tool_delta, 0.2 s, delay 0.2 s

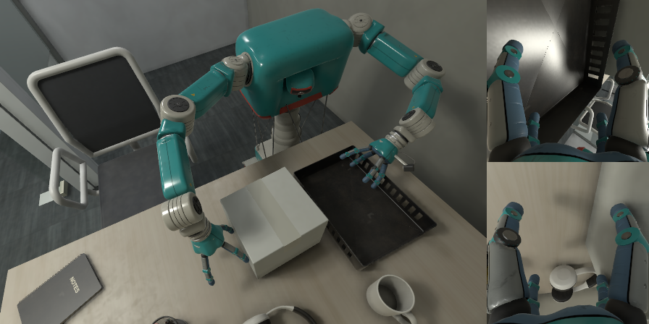R -133 660 198, 23 96 -15, 92 -27 -28, 126, tips 0 -73 123, 71 0 124, 0 73 123, -72 0 123. L 306 678 455, -72 61 -34, -9 -57 -82, 126, tips 0 73 123, 73 0 123, 0 -72 123, -73 0 123. Camera 753, -9 79 61, 99 11 0

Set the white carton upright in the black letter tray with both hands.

R516515504t500500500i503500499m500503499 L504491488500500500500i501500500m500500500
